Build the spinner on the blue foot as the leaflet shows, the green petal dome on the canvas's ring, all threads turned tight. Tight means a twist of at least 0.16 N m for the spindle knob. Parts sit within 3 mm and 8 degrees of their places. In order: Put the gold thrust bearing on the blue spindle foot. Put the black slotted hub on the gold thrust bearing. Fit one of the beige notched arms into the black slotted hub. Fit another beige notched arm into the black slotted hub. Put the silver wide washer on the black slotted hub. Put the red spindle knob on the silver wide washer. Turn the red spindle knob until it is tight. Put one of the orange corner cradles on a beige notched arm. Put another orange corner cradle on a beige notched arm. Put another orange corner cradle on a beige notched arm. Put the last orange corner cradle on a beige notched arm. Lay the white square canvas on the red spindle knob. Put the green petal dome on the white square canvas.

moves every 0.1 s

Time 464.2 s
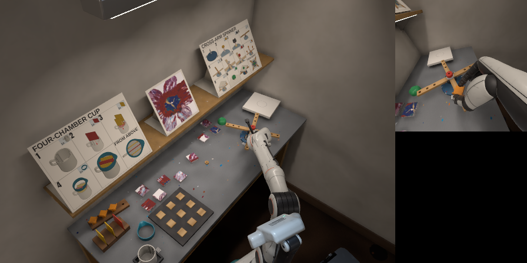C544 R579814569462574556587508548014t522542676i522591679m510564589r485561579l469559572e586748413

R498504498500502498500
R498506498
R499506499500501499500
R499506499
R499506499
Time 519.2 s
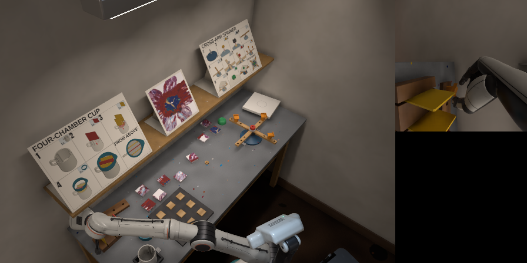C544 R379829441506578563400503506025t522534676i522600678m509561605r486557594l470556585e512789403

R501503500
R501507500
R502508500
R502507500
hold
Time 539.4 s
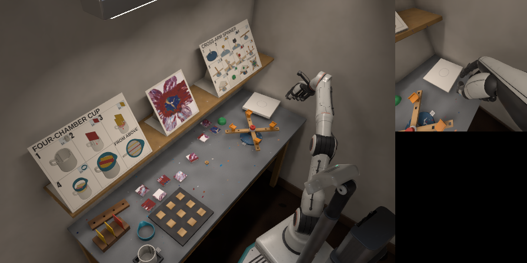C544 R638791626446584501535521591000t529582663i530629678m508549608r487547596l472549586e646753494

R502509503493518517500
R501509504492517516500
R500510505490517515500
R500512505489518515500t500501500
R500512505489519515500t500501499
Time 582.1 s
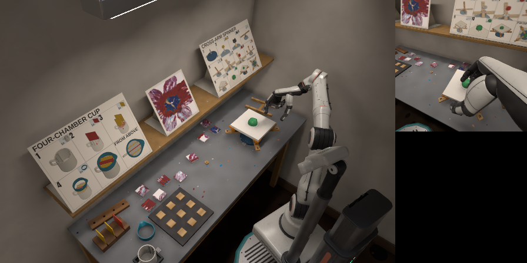C544 R610781581470585457418500558049t521518677i521615678m508562605r486557594l470555585e640740492

hold
hold
R494505505
R486512511
R476522520
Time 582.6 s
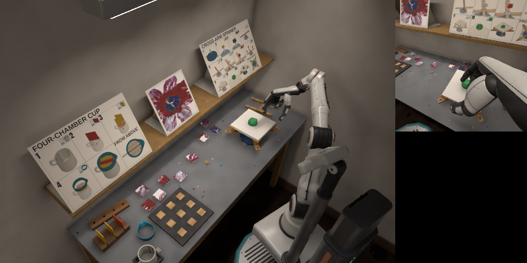C544 R607783583471585456417501556049t521518677i521615678m508562605r486557594l470555585e639741495

R468528527
R463533530
R465531529
R472524523
R482515514502501501500
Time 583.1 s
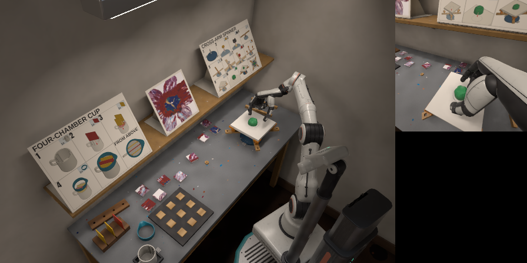C544 R590799598471584454417502556049t521518677i521615678m508562605r486557594l470555585e635749509

R492506506
hold
hold
hold
R500505499
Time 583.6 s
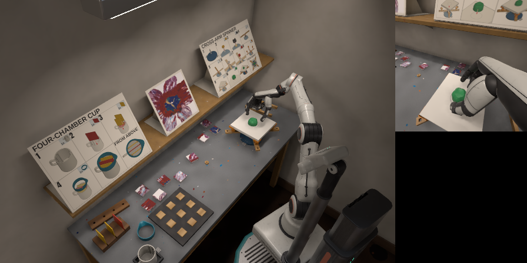C544 R587801600470585456417500556049t521518677i521615678m508562605r486557594l470555585e634749510

R500511499
R501515499
R501517499501500500500
R501516499
R501511499
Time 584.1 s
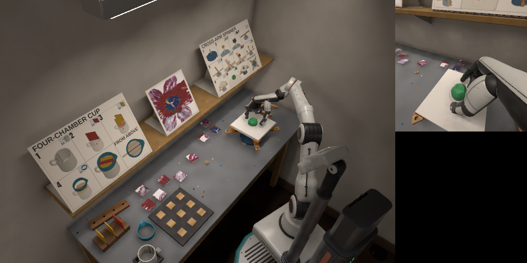C544 R587809600470585456417500556049t521518677i521615678m508562605r486557594l470555585e634749510

R502505498
R503501497
R503499496
R503499496
R503499497
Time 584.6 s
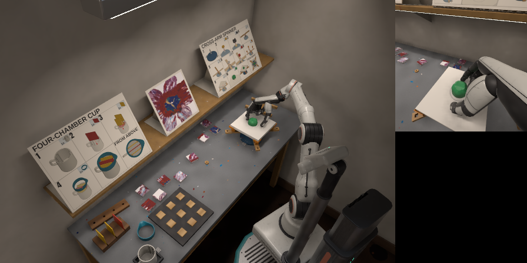C544 R589811599470585457417500556049t521518677i521615678m508562605r486557594l470555585e635749509

R503499498
R502499498
hold
hold
hold
R498498500
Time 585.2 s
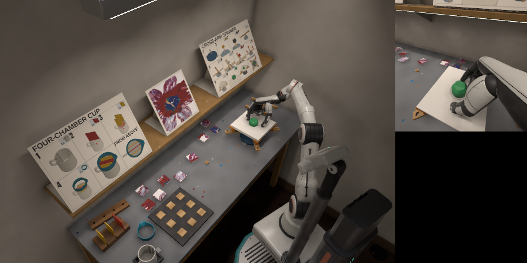C544 R590811599470585457417500556049t521518677i521615678m508562605r486557594l470555585e635748508

R497498501
R497498501
R497496501
R498491500
R500485499
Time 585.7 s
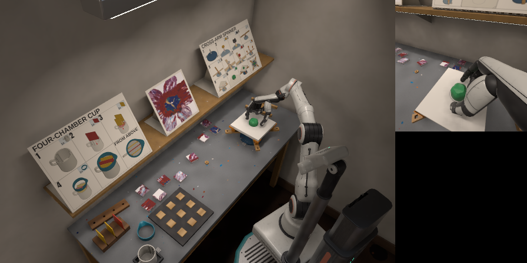C544 R588810600470585457417500556049t521518677i521615678m508562605r486557594l470555585e635749509

R500478498
R501473499
R504474498
R509478498
R518482496
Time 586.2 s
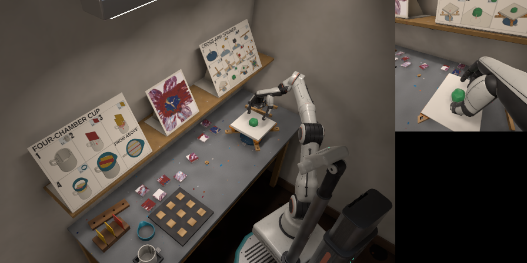C544 R590797599470585457417500556049t521518677i521615678m508562605r486557594l470555585e635748508

R528484495
R538481494
R542479493
R541480493
R534483494
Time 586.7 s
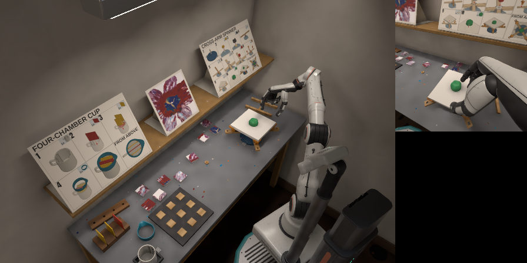C544 R607788597470585458418499557049t521518677i521615678m508562605r486557594l470555585e642748508

R523488496
R513493497
R506497498
hold
hold
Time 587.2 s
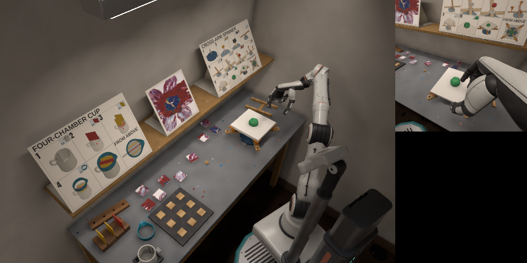C544 R617783596470585457418499557049t521518677i521615678m508562605r486557594l470555585e644749509

hold
hold
hold
hold
hold
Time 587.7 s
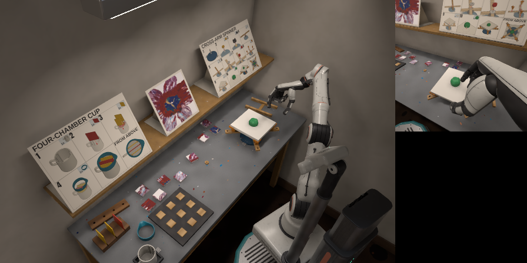C544 R616783596470585457417500556049t521518677i521615678m508562605r486557594l470555585e644750509

hold
hold
hold
hold
hold
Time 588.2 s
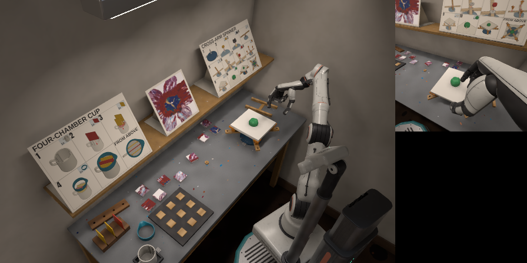C544 R616783596470585457417500556049t521518677i521615678m508562605r486557594l470555585e644750509

done
